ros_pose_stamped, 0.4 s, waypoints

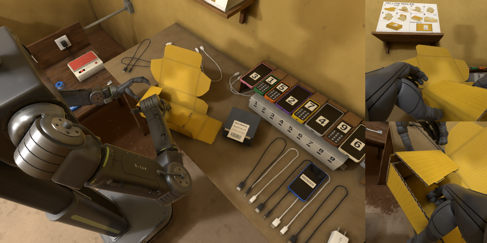R 382 -10 869, -12 -6 -99, 74 66 -13, 81, tips 13 -7 103, 18 89 104, 5 86 103, -10 90 102, -23 88 86. L 401 115 927, 57 -66 -50, -78 -24 -57, 60, tips 13 -4 105, 18 -77 105, 3 -77 105, -10 -77 102, -23 -78 91. Base. Camera 167 -533 1668, 29 46 -84, 77 -64 -9
right_pose: {position: {x: 0.3824, y: -0.0102, z: 0.8691}, orientation: {x: -0.411, y: -0.909, z: 0.054, w: 0.041}}
right_gripper: {position: 0.0806}
right_thumb: {thumb_x: 0.0131, thumb_y: -0.0070, thumb_z: 0.1029}
right_index: {index_x: 0.0179, index_y: 0.0893, index_z: 0.1038}
right_middle: {middle_x: 0.0053, middle_y: 0.0862, middle_z: 0.1030}
right_ring: {ring_x: -0.0104, ring_y: 0.0900, ring_z: 0.1023}
right_little: {little_x: -0.0235, little_y: 0.0880, little_z: 0.0857}
left_pose: {position: {x: 0.4010, y: 0.1148, z: 0.9268}, orientation: {x: 0.609, y: -0.615, z: 0.500, w: 0.033}}
left_gripper: {position: 0.0601}
left_thumb: {thumb_x: 0.0127, thumb_y: -0.0041, thumb_z: 0.1046}
left_index: {index_x: 0.0179, index_y: -0.0767, index_z: 0.1053}
left_middle: {middle_x: 0.0032, middle_y: -0.0769, middle_z: 0.1051}
left_ring: {ring_x: -0.0104, ring_y: -0.0766, ring_z: 0.1021}
left_little: {little_x: -0.0228, little_y: -0.0781, little_z: 0.0906}
base: {forward: 0.0000, left: 0.0000, turn_left: 0.000}

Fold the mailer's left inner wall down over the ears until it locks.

right_pose: {position: {x: 0.3755, y: -0.0154, z: 0.8551}, orientation: {x: -0.411, y: -0.906, z: 0.083, w: 0.061}}
right_gripper: {position: 0.0696}
right_thumb: {thumb_x: 0.0131, thumb_y: -0.0068, thumb_z: 0.1030}
right_index: {index_x: 0.0175, index_y: 0.0900, index_z: 0.1039}
right_middle: {middle_x: 0.0058, middle_y: 0.0621, middle_z: 0.1062}
right_ring: {ring_x: -0.0104, ring_y: 0.0906, ring_z: 0.1027}
right_little: {little_x: -0.0234, little_y: 0.0882, little_z: 0.0857}
left_pose: {position: {x: 0.4011, y: 0.1142, z: 0.9268}, orientation: {x: 0.609, y: -0.615, z: 0.500, w: 0.033}}
left_gripper: {position: 0.0619}
left_thumb: {thumb_x: 0.0127, thumb_y: -0.0021, thumb_z: 0.1046}
left_index: {index_x: 0.0178, index_y: -0.0769, index_z: 0.1053}
left_middle: {middle_x: 0.0033, middle_y: -0.0771, middle_z: 0.1051}
left_ring: {ring_x: -0.0104, ring_y: -0.0768, ring_z: 0.1021}
left_little: {little_x: -0.0228, little_y: -0.0780, little_z: 0.0908}
